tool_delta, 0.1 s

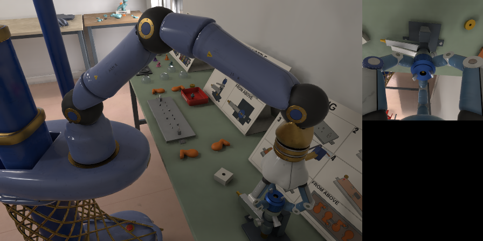R 202 465 369, 0 100 1, -12 1 -99, 35, tips 0 -25 132, 23 13 132, -21 14 132. Base. Camera 605, 0 55 83, 100 1 0

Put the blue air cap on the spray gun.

R501500501500501556485t500517489i472488481m525486482 B500500500
